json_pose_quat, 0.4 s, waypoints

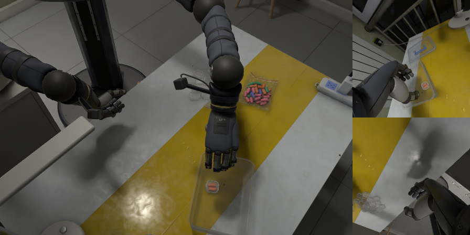R 470 190 144, -63 68 -38, 24 -29 -93, 34, tips 15 23 124, 21 72 125, 4 72 125, -12 72 122, -27 74 109. L 675 435 164, 2 5 -100, -98 17 -1, 43, tips 15 -18 125, 21 -76 125, 4 -76 125, -12 -76 121, -27 -78 109. Camera 997 315 829, -55 4 -83, 6 100 1
{"right": {"position": [0.470, 0.190, 0.144], "rotation": [0.517, -0.776, -0.294, 0.210], "gripper": 0.034, "thumb": [0.015, 0.023, 0.124], "index": [0.021, 0.072, 0.125], "middle": [0.004, 0.072, 0.125], "ring": [-0.012, 0.072, 0.122], "little": [-0.027, 0.074, 0.109]}, "left": {"position": [0.675, 0.435, 0.164], "rotation": [0.024, -0.642, 0.766, 0.016], "gripper": 0.043, "thumb": [0.015, -0.018, 0.125], "index": [0.021, -0.076, 0.125], "middle": [0.004, -0.076, 0.125], "ring": [-0.012, -0.076, 0.121], "little": [-0.027, -0.078, 0.109]}}

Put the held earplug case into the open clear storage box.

{"right": {"position": [0.470, 0.191, 0.144]}, "left": {"position": [0.666, 0.431, 0.169], "rotation": [0.022, -0.640, 0.768, 0.021], "thumb": [0.014, -0.018, 0.125]}}
